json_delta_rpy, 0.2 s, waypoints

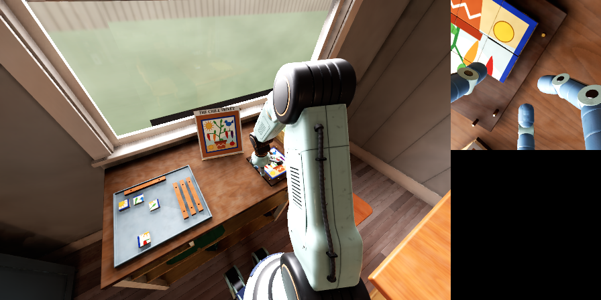R 383 -229 66, 1 -22 -98, -3 98 -22, 50, tips 0 -53 147, 20 12 147, -20 12 147. Base. Camera 45 171 717, 61 -33 -72, -48 -88 0

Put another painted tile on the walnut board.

{"arm": {"position": {"x": -2.9, "y": 55.6, "z": 1.4}, "rotation": {"roll": 1.2, "pitch": 0.0, "yaw": -0.5}, "thumb": {"thumb_x": 0.0, "thumb_y": 0.1, "thumb_z": 0.0}, "index": {"index_x": 0.2, "index_y": 0.0, "index_z": 0.0}, "middle": {"middle_x": 0.1, "middle_y": -0.2, "middle_z": -0.1}}}
